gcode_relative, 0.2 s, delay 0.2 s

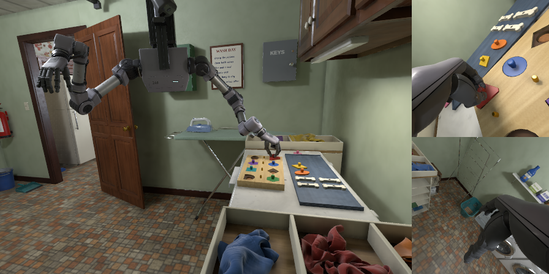R 486 -386 488, 0 0 -100, 100 0 0, 96, tips 15 -12 123, 26 105 124, 5 106 125, -16 106 122, -40 102 103. L 267 607 59, -6 13 -99, -53 -84 -8, 7, tips 15 -37 123, 22 -59 125, 5 -58 125, -12 -43 56, -28 -40 51. Base. Camera 1419 128 460, -97 7 -22, 8 100 -5

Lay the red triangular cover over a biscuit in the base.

T2 G91 G1 X-1.6 Y3.1 Z-3.4 A-1.6 B-1.5 C0.1 S0.0
